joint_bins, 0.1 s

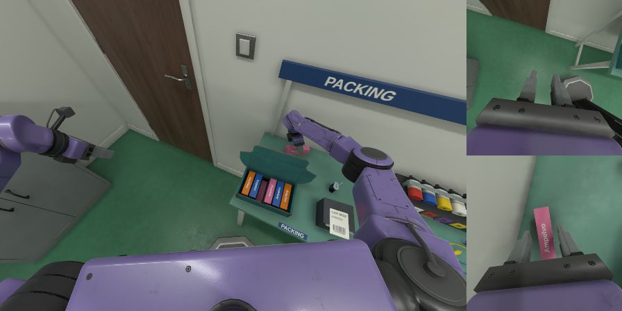R joints 69 35 91 54 27 100 90, 604 -399 60, -4 -45 -89, -100 9 0, 52. L joints 143 105 50 120 58 97 -35, 447 417 303, 39 -17 -91, -42 -91 0, 30. Torso joints 840. Base. Camera 121 -4 743, 54 -3 -84, -6 -100 0

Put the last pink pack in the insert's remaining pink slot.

128 128 128 128 128 128 128 141 128 128 128 128 128 128 128 81 128 128 128 128
